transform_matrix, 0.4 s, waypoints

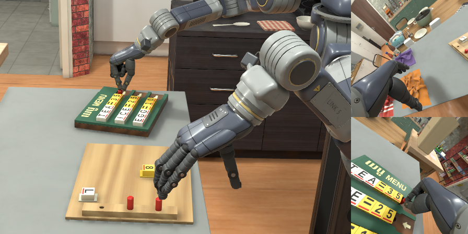R 495 -339 59, 4 -1 -100, 94 -33 5, 0, tips 15 37 125, 17 48 125, 6 44 69, -10 41 61, -21 40 55. L 426 550 248, 0 0 -100, -100 0 0, 96, tips 15 12 123, 21 -106 124, 4 -106 125, -13 -107 122, -28 -104 102. Base. Camera 596 1319 716, -15 -90 -41, -99 14 5
right matrix: 0.328 0.944 0.045 0.495 0.945 -0.328 -0.009 -0.339 0.006 0.045 -0.999 0.059; gripper: 0.000; thumb: 0.015 0.037 0.125; index: 0.017 0.048 0.125; middle: 0.006 0.044 0.069; ring: -0.010 0.041 0.061; little: -0.021 0.040 0.055
left matrix: 0.001 -1.000 0.000 0.426 -1.000 -0.001 -0.002 0.550 0.002 0.000 -1.000 0.248; gripper: 0.096; thumb: 0.015 0.012 0.123; index: 0.021 -0.106 0.124; middle: 0.004 -0.106 0.125; ring: -0.013 -0.107 0.122; little: -0.028 -0.104 0.102
base: 0.000 0.000 0.000

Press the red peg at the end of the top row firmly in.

right matrix: 0.321 0.947 0.015 0.492 0.947 -0.321 -0.005 -0.337 0.000 0.015 -1.000 0.064; thumb: 0.015 0.034 0.124; index: 0.017 0.058 0.126; middle: 0.006 0.044 0.071; ring: -0.010 0.040 0.062; little: -0.021 0.040 0.057
left matrix: 0.001 -1.000 -0.002 0.429 -1.000 -0.001 0.001 0.548 -0.001 0.002 -1.000 0.248
